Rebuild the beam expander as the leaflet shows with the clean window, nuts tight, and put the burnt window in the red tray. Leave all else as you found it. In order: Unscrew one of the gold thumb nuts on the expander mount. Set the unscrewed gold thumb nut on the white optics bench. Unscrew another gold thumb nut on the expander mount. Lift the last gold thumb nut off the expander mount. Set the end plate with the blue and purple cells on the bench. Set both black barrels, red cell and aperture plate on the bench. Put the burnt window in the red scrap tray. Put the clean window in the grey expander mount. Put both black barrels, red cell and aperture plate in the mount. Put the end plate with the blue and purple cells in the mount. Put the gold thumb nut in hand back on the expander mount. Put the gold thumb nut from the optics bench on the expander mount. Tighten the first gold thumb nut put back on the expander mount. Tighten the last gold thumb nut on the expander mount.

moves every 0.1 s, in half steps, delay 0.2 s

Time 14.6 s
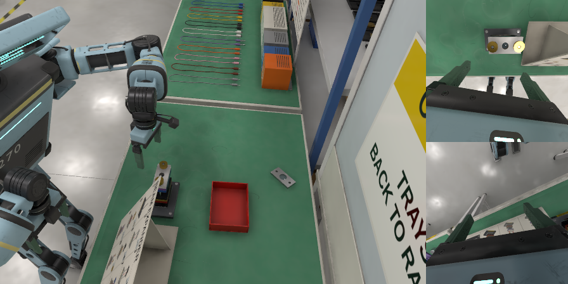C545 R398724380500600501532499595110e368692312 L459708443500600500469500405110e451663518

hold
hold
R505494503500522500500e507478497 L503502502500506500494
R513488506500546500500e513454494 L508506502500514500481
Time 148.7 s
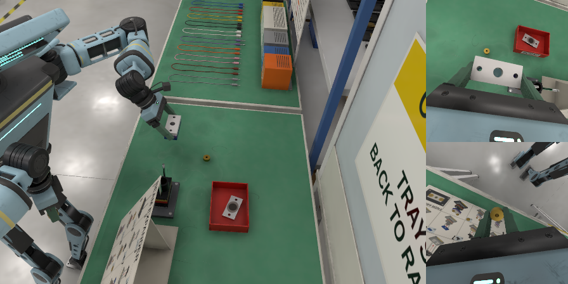C545 R402707384500600499442500581027e374664313 L475712472561579495492500400092e437666551

L481498395
L482498398e541490389
L484498406e530490397
L484500418e521496412
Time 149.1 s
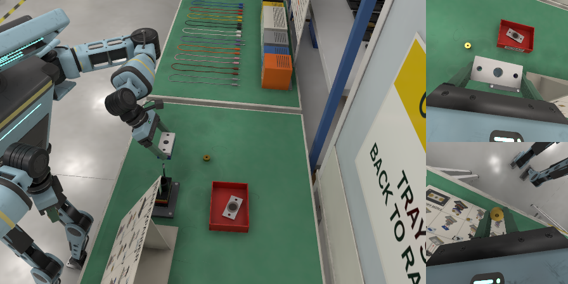C545 R402707384500600499442500581027e374664313 L472712449561579495492500400092e449665528

L490512447e512506442
L497518475
L499516495
hold
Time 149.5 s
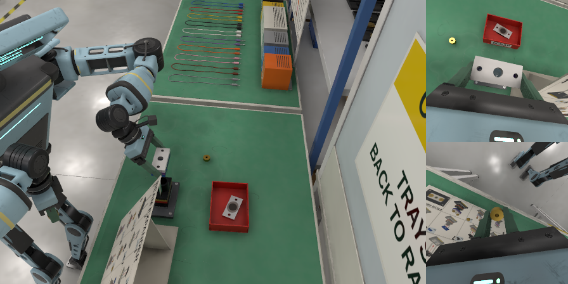C545 R402707384500600500442500581027e374664313 L470714437561579495492500400092e452665514

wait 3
L500498500
hold
hold
L500508500
L501518498
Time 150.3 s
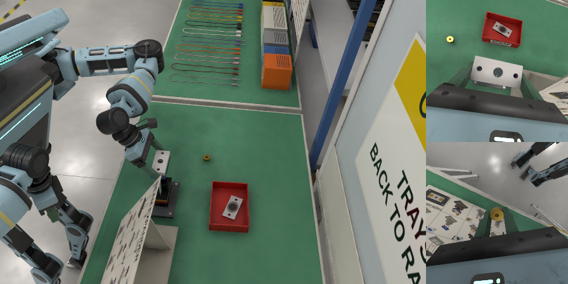C545 R402707384500600500442500581027e374664313 L470715437561579495492499400092e452666514

L501520498
L500516500500498500500
L500514500
L498512499500500500500
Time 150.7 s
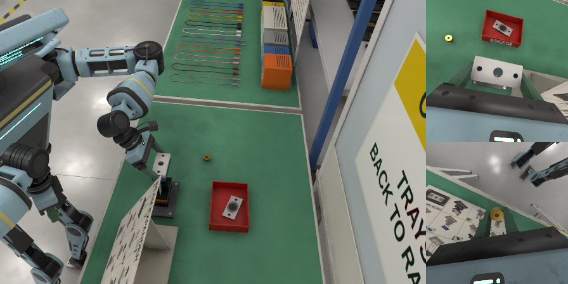C545 R402707384500600500442500581027e374664313 L470719436561579495492500400092e453668514

hold
hold
L496500500
L495494501
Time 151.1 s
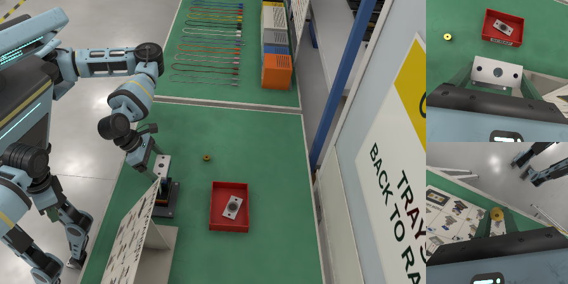C545 R402707384500600500442500581027e374664313 L470720436562579495493499400092e453668514

L497496501
L497498501
L500502500
hold
